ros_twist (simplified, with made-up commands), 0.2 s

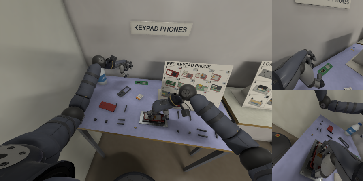R 450 -3 22, -12 -1 -99, -12 99 1, 27, tips 16 17 107, 17 75 108, 6 44 64, -10 41 58, -22 41 53. L 689 231 123, 10 -59 -80, -97 13 -22, 28, tips 16 -17 107, 16 -77 108, 6 -44 74, -10 -40 66, -22 -39 60. Base. Head 17 45. Camera 128 23 552, 67 20 -71, 28 -96 0

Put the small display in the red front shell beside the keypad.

right_twist: {linear: {x: 0.000, y: 0.000, z: 0.000}, angular: {x: 0.00, y: 0.00, z: 0.00}}
right_gripper: {position: 0.030}
right_thumb: {thumb_x: 0.003, thumb_y: -0.006, thumb_z: 0.004}
right_index: {index_x: 0.000, index_y: 0.000, index_z: 0.000}
right_middle: {middle_x: 0.000, middle_y: 0.000, middle_z: 0.000}
right_ring: {ring_x: 0.000, ring_y: 0.000, ring_z: 0.000}
right_little: {little_x: 0.000, little_y: 0.000, little_z: 0.000}
left_twist: {linear: {x: 0.000, y: 0.000, z: 0.000}, angular: {x: 0.00, y: 0.00, z: 0.00}}
left_gripper: {position: 0.028}
left_thumb: {thumb_x: 0.000, thumb_y: 0.000, thumb_z: 0.000}
left_index: {index_x: 0.000, index_y: 0.000, index_z: 0.000}
left_middle: {middle_x: 0.000, middle_y: 0.000, middle_z: 0.000}
left_ring: {ring_x: 0.000, ring_y: 0.000, ring_z: 0.000}
left_little: {little_x: 0.000, little_y: 0.000, little_z: 0.000}
cmd_vel: {linear: {x: 0.000, y: 0.000}, angular: {z: 0.00}}
head: {pan: 0.00, tilt: 0.00}
